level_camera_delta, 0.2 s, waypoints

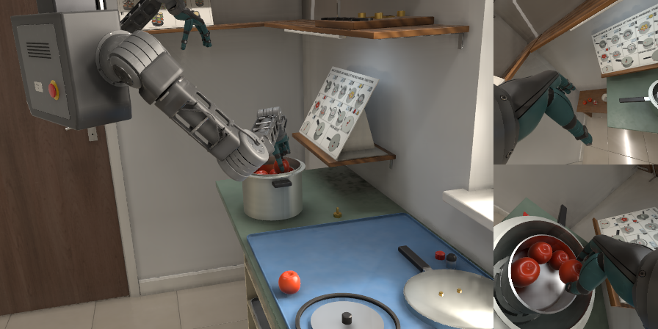R 91 520 1598, 21 98 6, 10 -8 99, 28, tips 15 17 124, 15 76 125, 7 45 63, -10 42 56. L -194 125 1858, 0 100 0, -74 0 -67, 96, tips 15 12 123, 21 -106 124, 4 -106 125, -13 -107 122. Base. Camera 687, -2 31 95, 100 6 0

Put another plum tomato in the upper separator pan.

R510520500501502500486t501512499i501490499m500500500r500499500 L500501500 B500500500
